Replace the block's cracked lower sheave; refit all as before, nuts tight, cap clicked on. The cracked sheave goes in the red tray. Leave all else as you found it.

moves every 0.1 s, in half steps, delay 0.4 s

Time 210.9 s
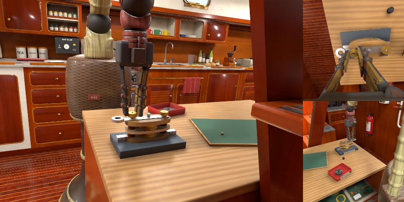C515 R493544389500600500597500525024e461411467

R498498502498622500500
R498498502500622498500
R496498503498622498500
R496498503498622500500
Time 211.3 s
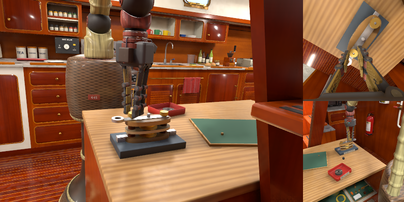C515 R493544389500600500580500440024e461411467

R496498503500622500500
R496498503500622500500
R497498504498614500510
R497498504500572500500
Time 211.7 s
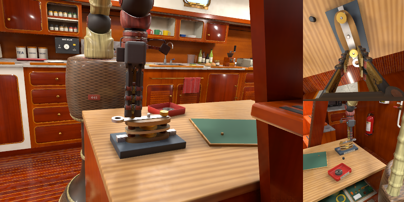C515 R493544389500600500503500400024e461411467

R497498504500528500500
hold
hold
hold
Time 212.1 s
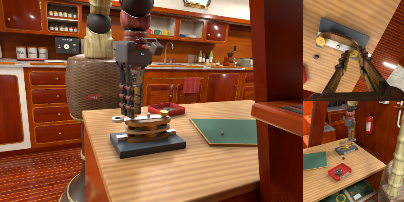C515 R493544389500600500425500434024e461411467

R498496500500490500500
R498496500500448500500
R498496502500404500500
R498496502500384500500
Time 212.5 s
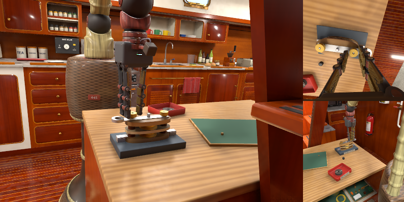C515 R493544389500600500417500444034e461411467

R498496502500380500500
R498496502500378500500
R498496502500378500500
R496496503500378500500
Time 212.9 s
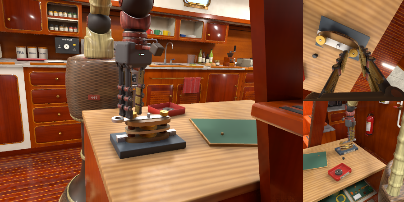C515 R493544389500600500443500418034e461411467

R496496503500378500500
R496496503500378500500
R498496502500378500500
R498496502500378500500
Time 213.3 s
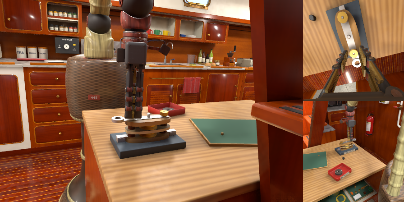C515 R493544389500600500528500404034e461411467

R498496502500378500500
R498496502500380500500
R498496502500380500500
R498496502500378500500
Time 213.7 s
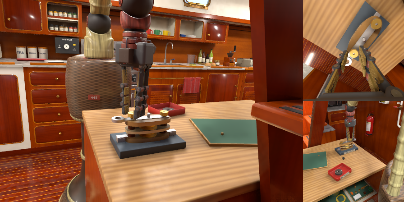C515 R493544389500600500592500462034e461411467

R496496503500378500500
R496496503500378500500
R498496502500378500500
R498496502500378500500
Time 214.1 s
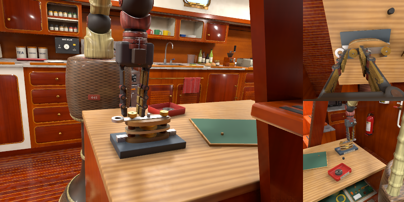C515 R493544389500600500588500548034e461411467

R498496502500378500500
R498496500500378500500
R498496500500378500500
R498496502500378500500
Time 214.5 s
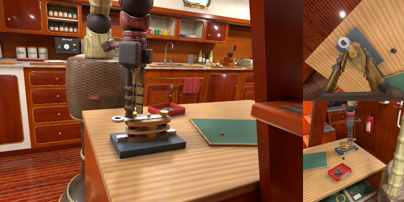C515 R493544389500600500517500599034e461411467

R499498504500378500483
R496498503500380500500
R496496503500388498500
R496496503500428498500
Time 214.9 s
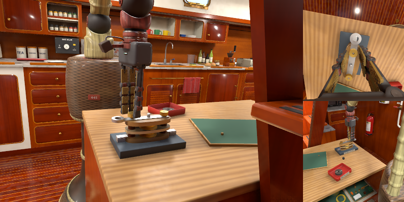C515 R493544389500600501433500575034e461412467

R498496502500472500500
Re505504489
hold
hold
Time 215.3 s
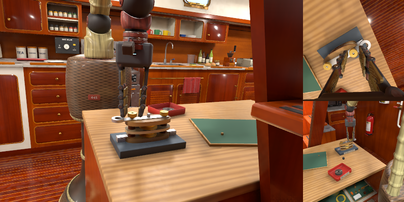C515 R493544389500600500400500497031e461411467

R496496503500500500490
hold
hold
R496496503498550500500
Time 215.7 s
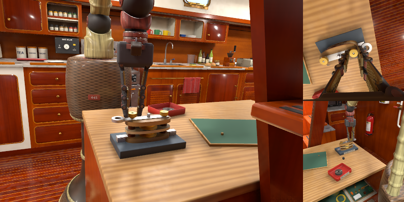C515 R493544389500600500401500485024e461411467

R496496503498600500500
R496496503500622500500
R496496503500622500500
R496496503500622500500
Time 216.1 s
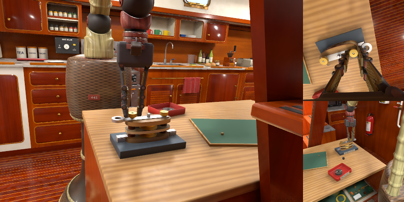C515 R493544389500600500401500488024e461411467

R496496503500624500500
R497496504500624500500
R497496504500622500500
R497496504500622500500
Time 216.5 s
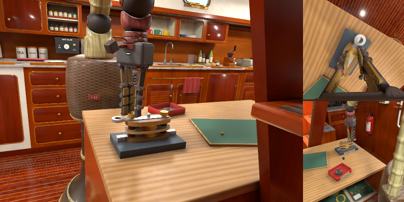C515 R493544389500600500427500568024e461411467

R495496505500624500500
R497496504500624500500
R497496504500622500500
R497496506500622500500
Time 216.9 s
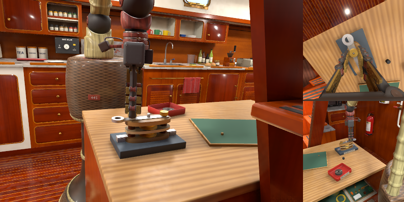C515 R493544388500600500508500600024e461411467

R497496506500624500500
R497496506500624500500
R497496506500622500500
R499496506500622500500
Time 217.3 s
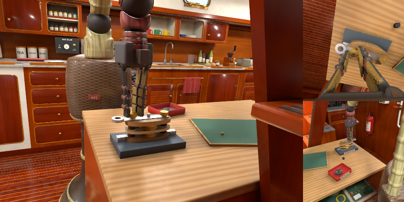C515 R493544388500600500583499556024e461411467

R499496504500622500500
R499496504500624500500
R499496504500624500500
R499496504500622500500
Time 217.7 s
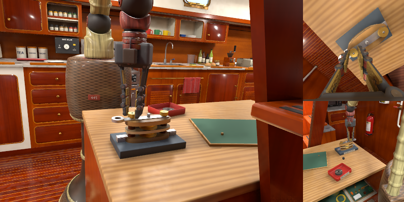C515 R493544388500600500595500470024e461411467

R499496504500622500500
R499496504500622500500
R499496504500622500500
R498496502500622500500
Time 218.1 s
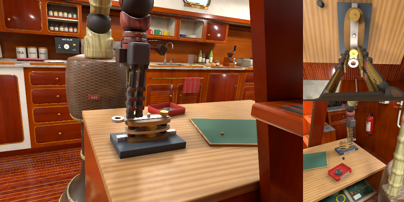C515 R493544389500600500536500407024e461411467

R498496502500614500510
R498496502500572500500
R498496502500528500500
hold
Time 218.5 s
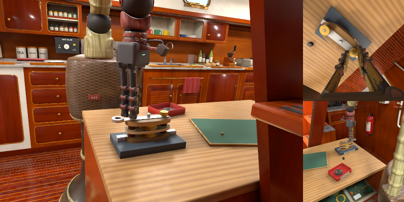C515 R493544389500600500449500414024e461411467

hold
hold
R498496502500492500500
R498496502500450500500
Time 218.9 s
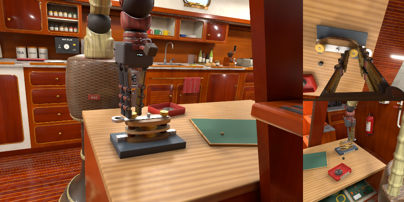C515 R493544389500600501417500444028e461411467

R496496503500404498500
R496496503500382498500
R496496503500380500500
R498496502500378500500
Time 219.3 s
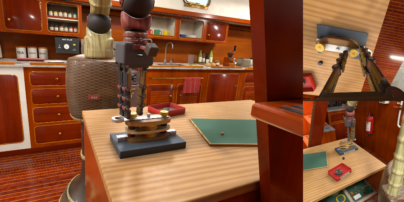C515 R493544389500600501421500439034e461412467

R498496502500378500500
R498496502500378500500
R498496502500378500500
R498496502500378500500
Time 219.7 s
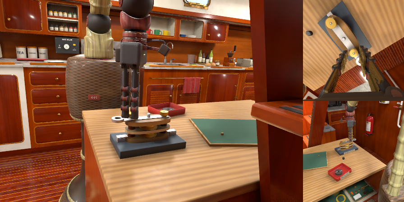C515 R493544389500600500494500400034e461411467

R496496503500378500500
R496496503500378500500
R496496503500380500500
R498496500500380500500
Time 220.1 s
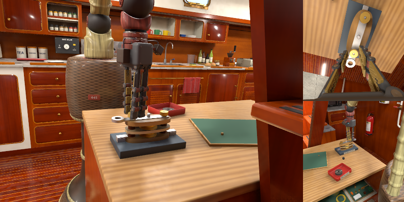C515 R493544389500600500575500433034e461411467

R498496500500378500500
R498496502500378500500
R498496502500378500500
R498496502500378500500
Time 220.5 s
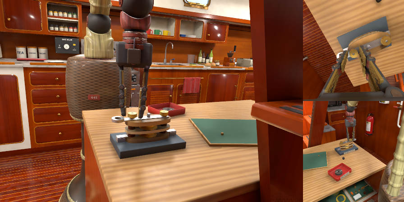C515 R493544389500600500599500516034e461411467

R498496502500378500500
R498496502500378500500
R498496502500378500500
R498496502500378500500
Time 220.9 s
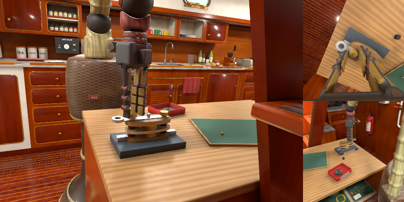C515 R493544389500600500549500587034e461411467

R496496503500378500500
R496496503500378500500
R498496502500380500483
R498498502500380500500
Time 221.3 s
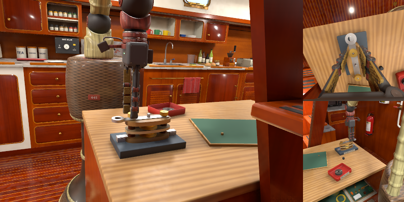C515 R493544389500600500462500592034e461411467

R498498502500386500500
R498496502500428500500
R498496502500472498500
hold
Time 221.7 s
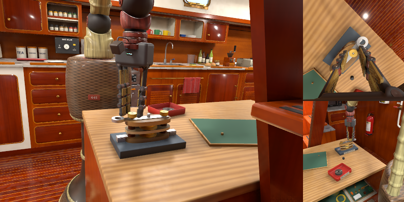C515 R493544389500600501404500528034e461412467

Re505502489
hold
R496494503500502500490
hold
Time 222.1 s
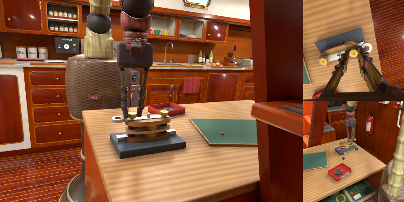C515 R493544389500600500401500484024e461412467

hold
R496496503500550500500
R496496503500600500500
R496496503500620500500
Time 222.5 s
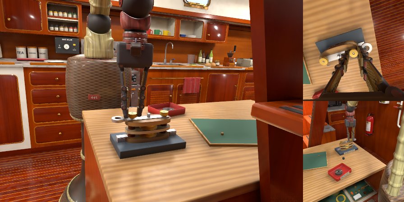C515 R493544389500600500401500485024e461411467

R496496503500622500500
R496496503500622500500
R497496504500622500500
R497496504500622500500
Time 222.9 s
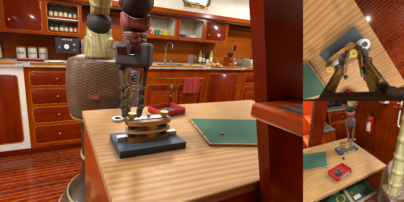C515 R493544389500600500405500531024e461411466

R497496504500622500500
R497496504500622500500
R497496504500622500500
R497496504500622500500
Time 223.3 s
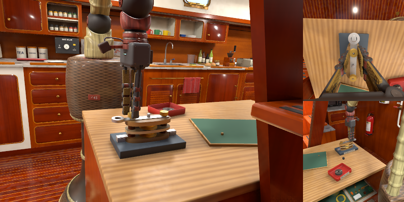C515 R493544388501600500465500594024e461411467

R497496504500622500500
R497496504500622500500
R497496504500622500500
R497496506500622500500
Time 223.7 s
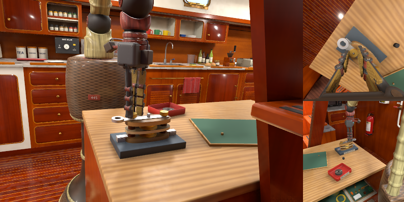C515 R493544388501600500551500586024e461411467

R499496506500624500500
R499496504500624500500
R499496504500622500500
R499496504500622500500
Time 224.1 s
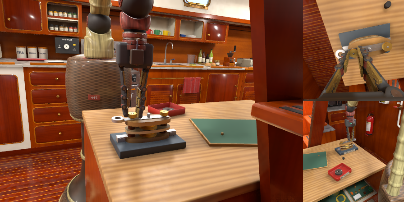C515 R493544388500600500599500514024e461411467

R499496504500622500500
R499496504500622500500
R499496504500622500500
R499496504500622500500
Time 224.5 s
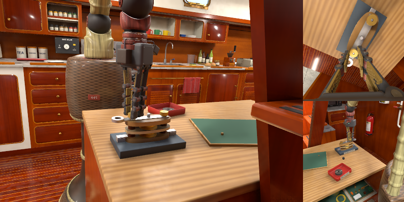C515 R493544388500600500573500431024e461411467

R499496504500622500500
R498496502500622500500
R498496502500614500510
R498496502498572500500
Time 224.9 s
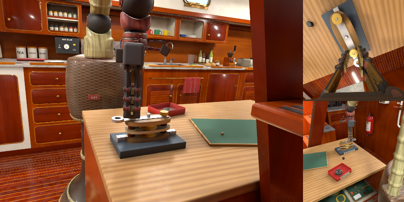C515 R493544389500600500491500400024e461411467

hold
R498494502500504500500
hold
hold
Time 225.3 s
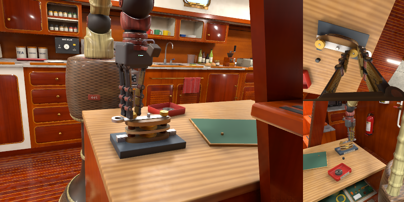C515 R493544389500600500420500440024e461412467

R496498503500492500500
R496496503500450500500
R498496502500404500500
R498496502500382500500
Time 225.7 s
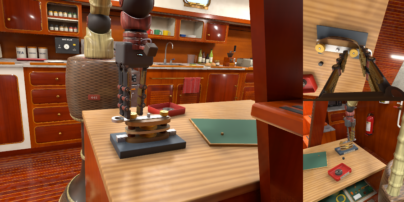C515 R493544389500600500417500444034e461411467

R498496502500378500500
R496496503500378500500
R496496503500378500500
R496496503502380500500
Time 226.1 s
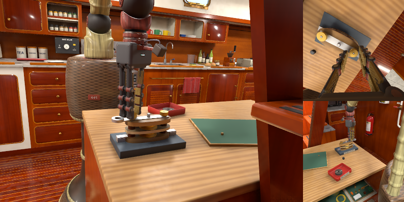C515 R493544389500600500452500412034e461411467

R498496502502380500500
R498496500500378500500
R498496502500378500500
R498496502500378500500
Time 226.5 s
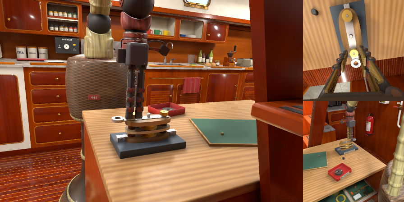C515 R493544389500600500538500408034e461411467

R498496502500378500500
R498496502500378500500
R496496503502378500500
R496496503502378500500
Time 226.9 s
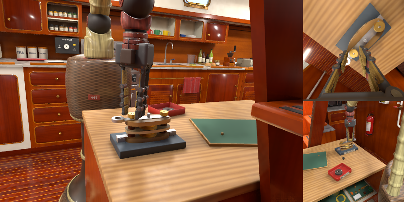C515 R493544389500600500596500472034e461411467

R498496502500378500500
R498496502500378500500
R498496502500378500500
R498496502500380500500
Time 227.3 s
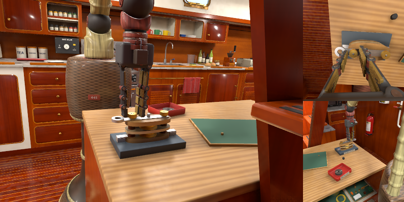C515 R493544389500600500582500558034e461411467

R498498502500380500500
R498498502500378500500
R498496502500378500500
R496496503500378500500
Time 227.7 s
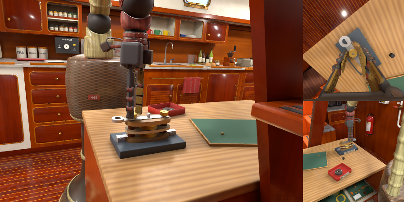C515 R493544389500600500506500600034e461411467

R496496503500378500483
R496496503500378500500
R498496502500386500500
R498496502500428500500
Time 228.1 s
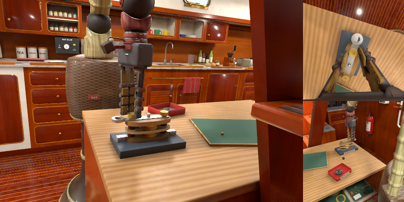C515 R493544389500600500426500567034e461412467

hold
R496496503500496500500
hold
hold
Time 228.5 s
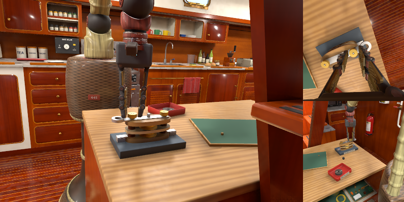C515 R493544389500600500401500490028e461411467

R496496503500500500490
hold
hold
R498496502500550500500
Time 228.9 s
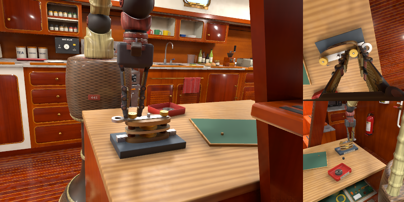C515 R493544389500600500401500485024e461411467

R498496502500600500500
R496496503500622498500
R496496503500622498500
R496496503500622500500
R496496503500622500500
R494496503500622500500
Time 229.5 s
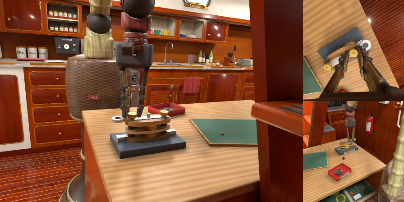C515 R493544389500600500402500520024e461411467

R494496503500622500500
R495496505498622500500
R495496505498622500500
R495496505500622500500
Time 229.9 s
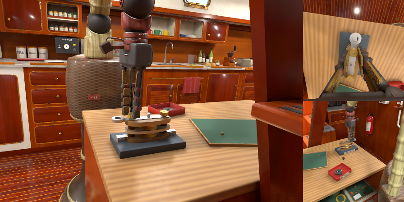C515 R493544389500600500455500589024e461412467

R495496505500622500500
R497496506500622500500
R497496506500622500500
R497496506500622500500
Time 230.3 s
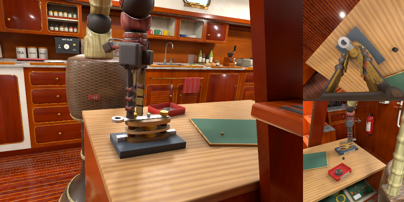C515 R493545388500600500541500591024e461411467

R497496506500622500500
R497496506500622500500
R499496506500622500500
R499496506500622500500
